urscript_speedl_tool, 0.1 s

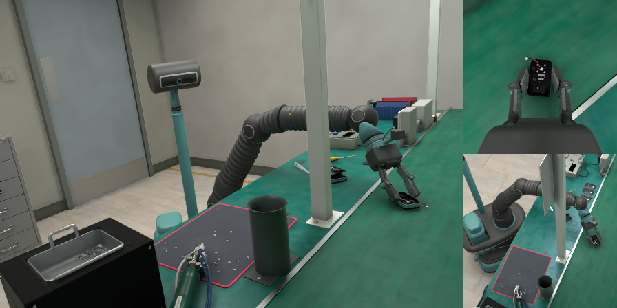R 387 378 816, 18 70 -69, -97 0 -25, 43. Camera 1156, -3 27 96, 99 11 0

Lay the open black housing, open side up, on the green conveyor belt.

speedl(in_tool([-0.003, 0.002, 0.013, 0.00, 0.00, 0.00]), a=5)
rq_move(159)
